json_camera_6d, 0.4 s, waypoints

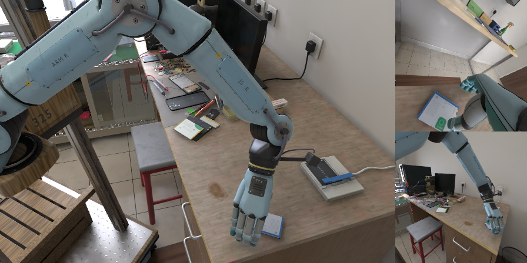R 138 222 718, -1 76 65, -34 61 -71, 78, tips 15 1 124, 21 93 125, 4 93 125, -12 94 122, -28 95 107. Camera 667, 0 -76 -65
{"arm": {"position": [0.138, 0.222, 0.718], "rotation": [0.941, 0.224, -0.253, -0.338, 0.612, -0.715], "gripper": 0.078, "thumb": [0.015, 0.001, 0.124], "index": [0.021, 0.093, 0.125], "middle": [0.004, 0.093, 0.125], "ring": [-0.012, 0.094, 0.122], "little": [-0.028, 0.095, 0.107]}}

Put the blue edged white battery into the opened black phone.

{"arm": {"position": [0.170, 0.208, 0.737], "rotation": [0.938, 0.231, -0.258, -0.346, 0.610, -0.712], "gripper": 0.078, "thumb": [0.015, 0.000, 0.124], "index": [0.021, 0.093, 0.125], "middle": [0.004, 0.094, 0.125], "ring": [-0.012, 0.094, 0.122], "little": [-0.028, 0.095, 0.107]}}
